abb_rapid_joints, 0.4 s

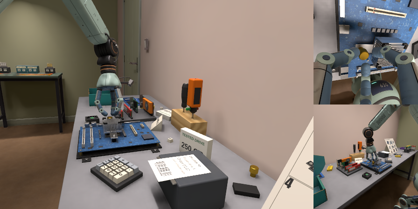R joints -36 23 107 -27 55 165, 368 199 85, 2 -32 -95, -36 -88 29, 26, tips 0 -21 147, 18 10 147, -19 11 147. Torso joints 214. Base. Camera 293 -525 303, 33 91 -25, 94 -33 4
MoveAbsJ [-36.2,23.5,106.6,-26.6,55.4,165.4], vmax, fine, tool0;
g_MoveTo 26.4;
Set_thumb [0.0,-20.6,146.7];
Set_index [18.2,10.4,146.6];
Set_middle [-19.1,11.0,146.8];
Set_torso [214.3];
Set_base [0.0,0.0,0.0];

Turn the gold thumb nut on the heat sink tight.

MoveAbsJ [-36.2,23.5,106.8,-26.4,55.2,127.1], vmax, fine, tool0;
g_MoveTo 26.6;
Set_thumb [0.0,-20.7,146.7];
Set_index [17.8,10.8,146.5];
Set_middle [-18.5,10.8,146.6];
Set_base [-0.2,0.0,0.0];
